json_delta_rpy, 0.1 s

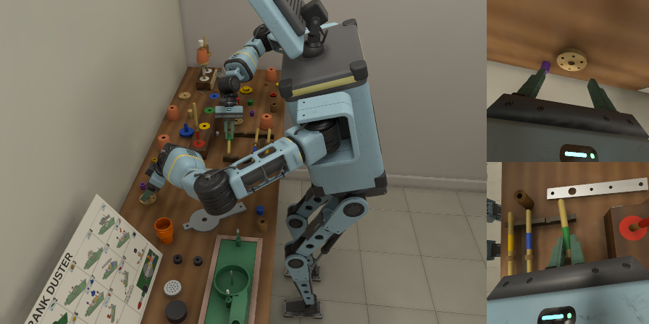R 368 -116 895, -7 60 -80, 99 12 1, 11. L 617 195 875, 58 0 -81, 0 100 -1, 81. Base. Camera 134 1165 1877, 10 -75 -65, -99 -12 -2

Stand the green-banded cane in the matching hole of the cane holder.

{"right": {"position": {"x": 4.4, "y": -6.3, "z": 6.1}, "rotation": {"roll": -3.2, "pitch": -0.6, "yaw": 2.8}, "grip": 0.00}}
